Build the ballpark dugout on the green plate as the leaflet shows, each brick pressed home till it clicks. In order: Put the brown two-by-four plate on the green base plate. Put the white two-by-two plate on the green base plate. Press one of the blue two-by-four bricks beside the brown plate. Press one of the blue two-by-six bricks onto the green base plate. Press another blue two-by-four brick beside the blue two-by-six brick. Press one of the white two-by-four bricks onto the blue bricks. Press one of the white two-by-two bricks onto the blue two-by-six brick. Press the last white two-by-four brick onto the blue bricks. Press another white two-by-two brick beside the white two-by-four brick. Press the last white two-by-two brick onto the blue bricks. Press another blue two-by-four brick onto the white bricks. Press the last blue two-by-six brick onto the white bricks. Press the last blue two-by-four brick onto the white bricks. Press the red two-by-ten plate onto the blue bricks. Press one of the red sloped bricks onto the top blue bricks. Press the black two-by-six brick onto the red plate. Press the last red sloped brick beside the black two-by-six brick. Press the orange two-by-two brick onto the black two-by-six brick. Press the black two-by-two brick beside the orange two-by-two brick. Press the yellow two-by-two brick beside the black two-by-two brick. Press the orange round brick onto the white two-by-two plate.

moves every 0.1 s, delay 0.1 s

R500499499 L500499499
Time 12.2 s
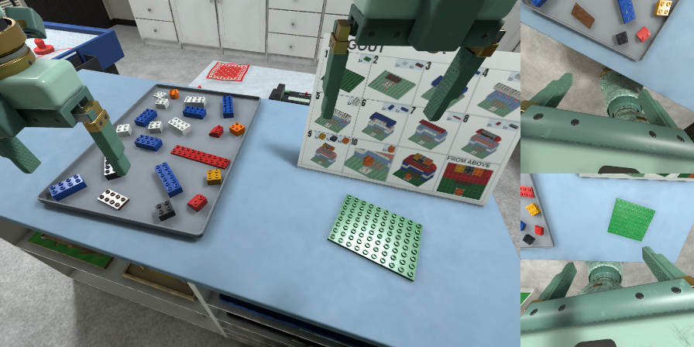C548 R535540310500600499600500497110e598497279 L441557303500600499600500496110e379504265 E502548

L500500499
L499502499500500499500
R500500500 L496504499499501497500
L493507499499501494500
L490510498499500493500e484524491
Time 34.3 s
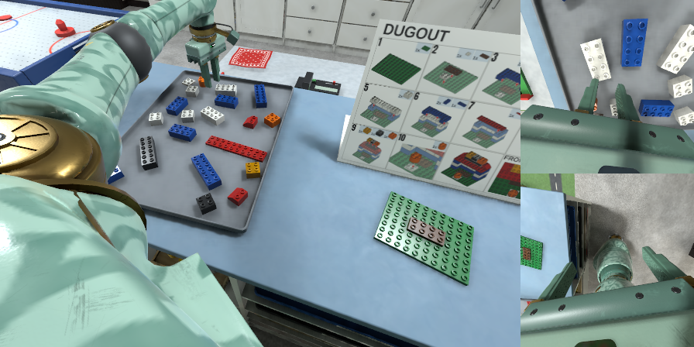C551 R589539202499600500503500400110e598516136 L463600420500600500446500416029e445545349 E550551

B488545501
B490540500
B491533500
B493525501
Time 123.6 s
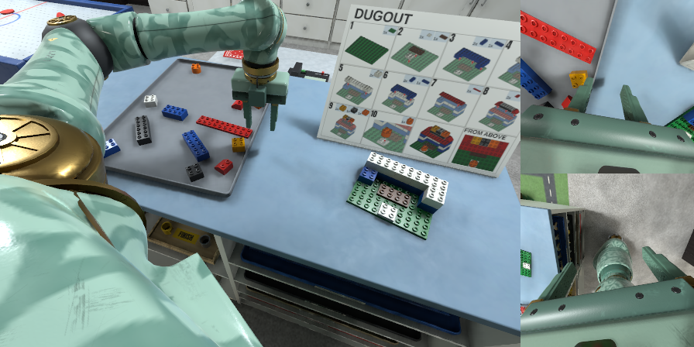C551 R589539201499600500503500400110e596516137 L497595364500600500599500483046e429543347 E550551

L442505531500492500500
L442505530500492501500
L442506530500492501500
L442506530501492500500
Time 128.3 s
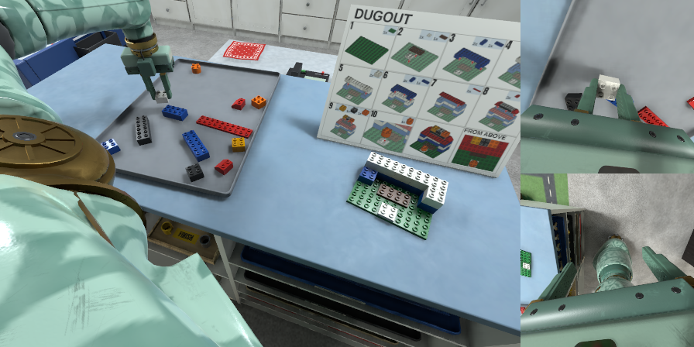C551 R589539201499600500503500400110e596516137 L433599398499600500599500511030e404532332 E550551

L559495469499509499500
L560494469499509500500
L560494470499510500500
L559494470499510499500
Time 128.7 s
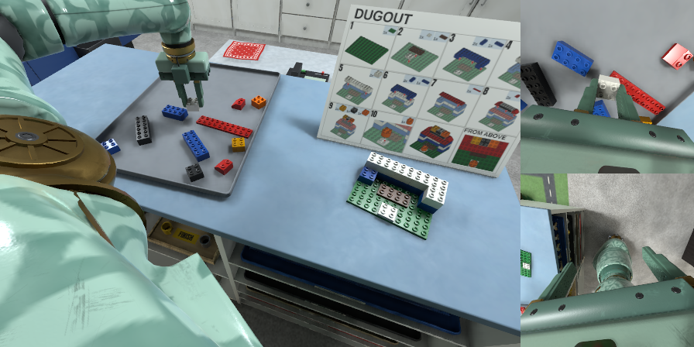C551 R589539201499600500503500400110e596516137 L459596385499600500600501497030e407533335 E550551

L559494470500509499500
L559494470500509500500e531514519
L559495470500509500500
L559495471500509499500
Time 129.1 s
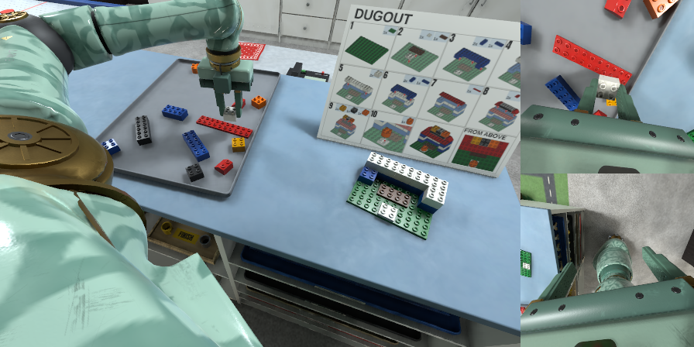C551 R589539201499600500503500400110e596516137 L485594372500600500598500483030e419540343 E550551

L558498470499509499500
L558498470499509500500
L559499470500509500500
L559500470500509499500
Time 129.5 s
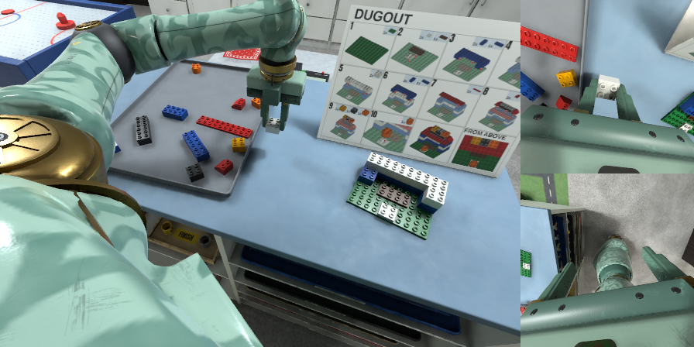C551 R589539201499600500503500400110e596516137 L511593359499600499595500469030e440546350 E550551

L558501470500510499500
L558501470500509499500
L556501471500509499500
L552501473500508499500
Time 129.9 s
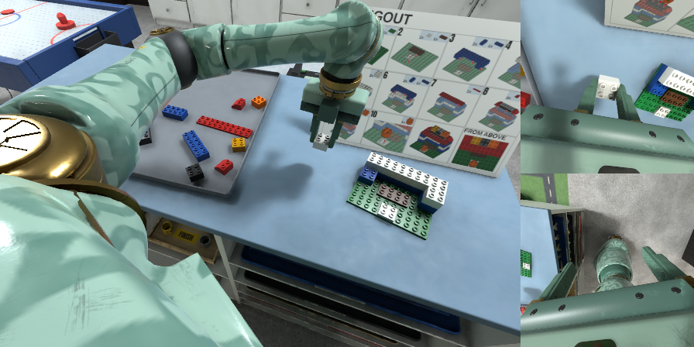C551 R589539201499600500503500400110e596516137 L537593346499600499590500456030e466548351 E550551

L544501478501507499500
L534501483501506499500e534505487
L521501489500503499500
L511502494499501499500
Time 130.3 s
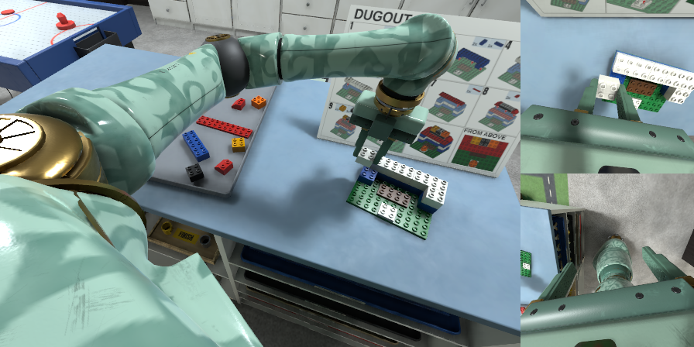C551 R589539201499600500503500400110e596516137 L557594335499600500584501446030e486549345 E550551

L504501498500501499500
hold
hold
hold
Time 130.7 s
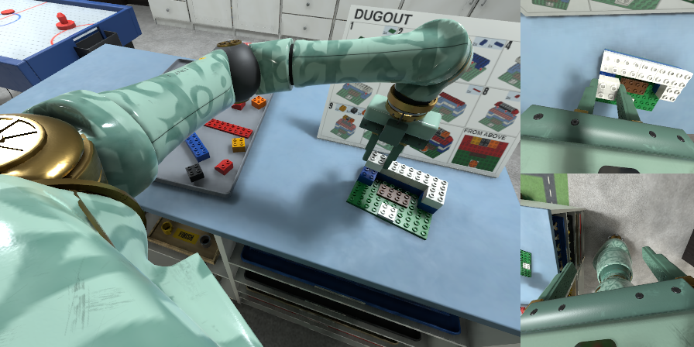C551 R589539201499600500503500400110e596516137 L560594334500600500583500445030e489550344 E550551

hold
hold
L499500500
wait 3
L499503499
L499508499
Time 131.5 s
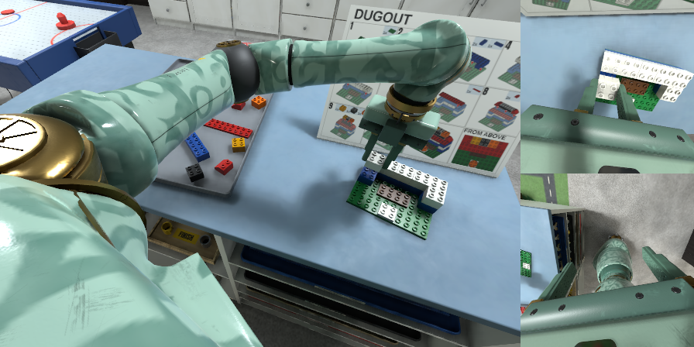C551 R589539201499600500503500400110e596516137 L560595334500600500583500445030e489550344 E550551

L499511499
L500511500
L500510500
L500507501
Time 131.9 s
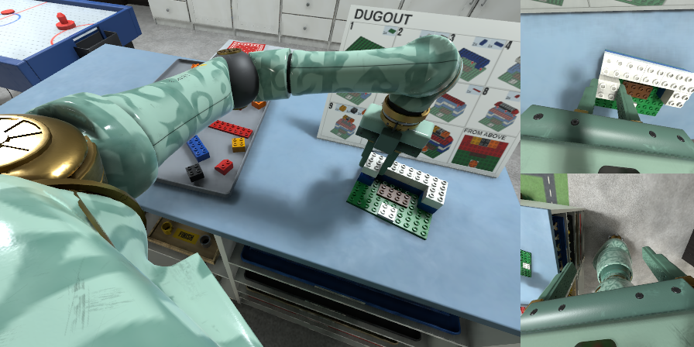C551 R589539201499600500503500400110e596516137 L560600334500600500583500445030e488553344 E550551

L500505501
L500504500
L500505500
L500508500
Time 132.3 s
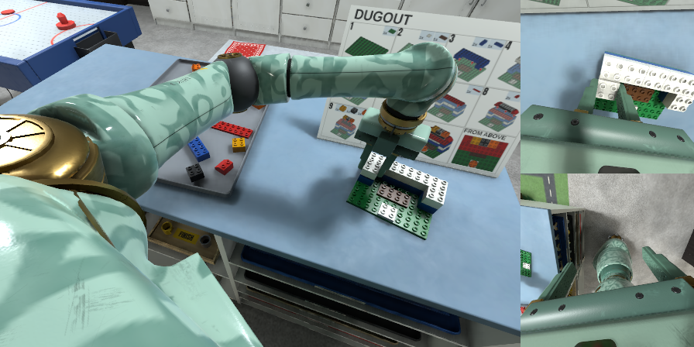C551 R589539202499600500503500400110e596516137 L560601334500600500583500445030e488554344 E550551

L500510500
L500512500
hold
hold
L500507500
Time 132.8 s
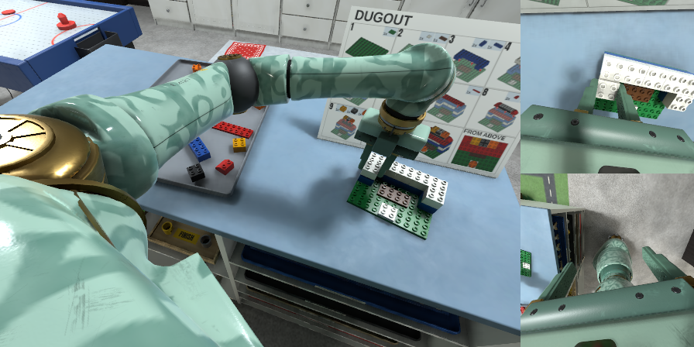C551 R589539202499600500503500400110e596516138 L560602335501600500583499445030e489555344 E550551

L500503500
L500499500
L500497500
L499496499
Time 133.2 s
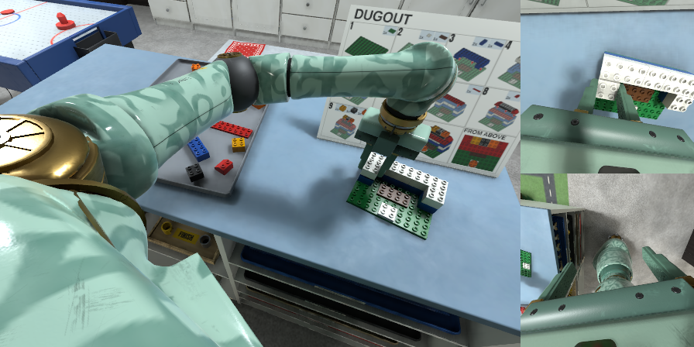C551 R589539201499600500503500400110e596516137 L560601334500600500583500445030e488554343 E550551

L499497499
hold
hold
hold
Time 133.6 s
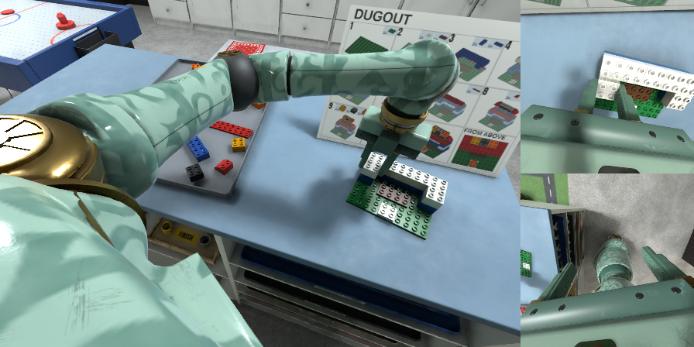C551 R589539201499600500503500400110e596516137 L560600334500600500583500445030e488553344 E550551

L499500500
L500501500
L500502500
L500502500
L499503500
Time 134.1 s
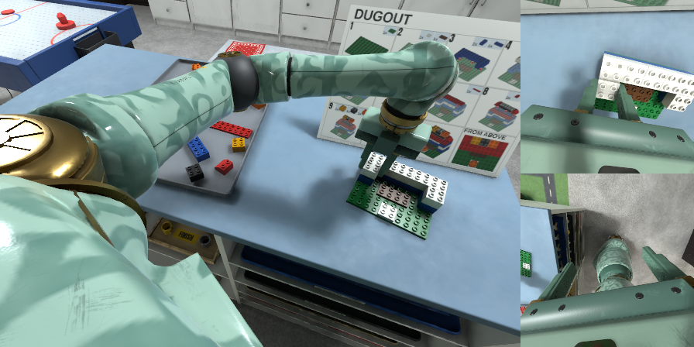C551 R589539201499600500503500400110e596516137 L560601334500600500583500445030e488554343 E550551

L499505500
L499507500
L499509500
L499510500
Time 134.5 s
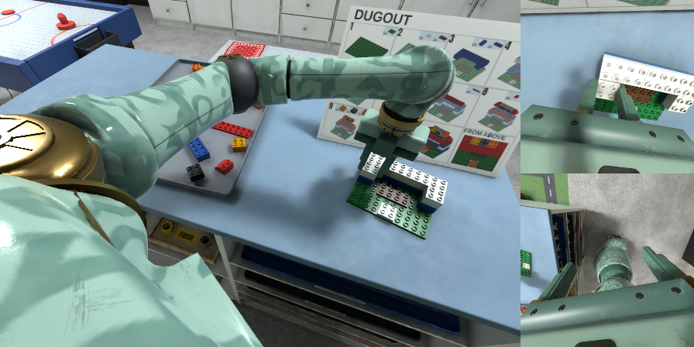C551 R589539202499600500503500400110e596516137 L560602334501600500583500445030e488555344 E550551

hold
hold
hold
L499504500
L499500500500500501510
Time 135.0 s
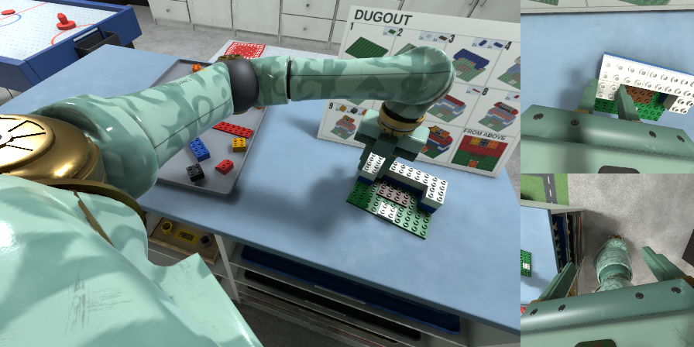C551 R589539202499600500503500400110e596516138 L560602335500600500583500445030e488555344 E550551

L499499500
hold
hold
L500498499
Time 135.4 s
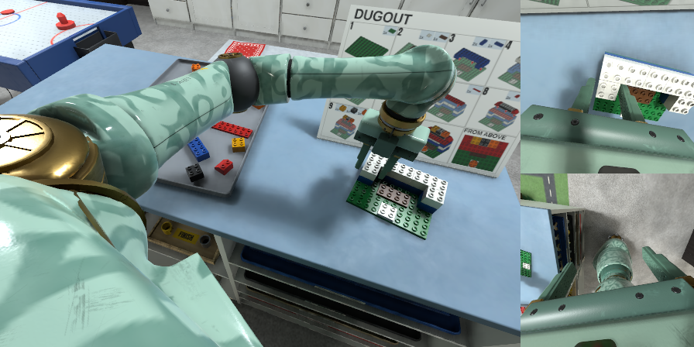C551 R589539201499600500503500400110e596516137 L560602334499600500583500445040e488554343 E550551

L500495500
L500491500
L499487500e500497501
L497486500e498495502
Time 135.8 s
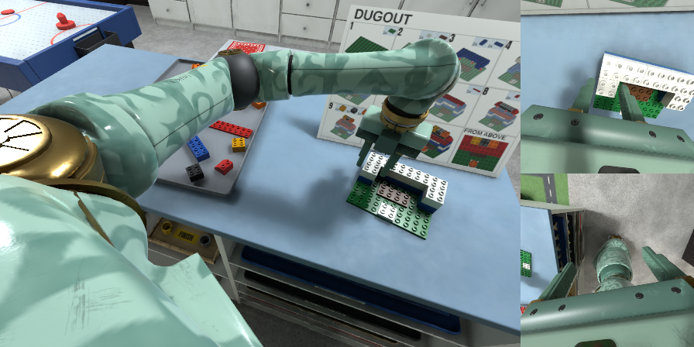C551 R589539201499600500503500400110e596516137 L560600334500600500583500445040e489553344 E550551

L489490501
L479495502500501500506
L467498504499502500500
L456499506499503500500
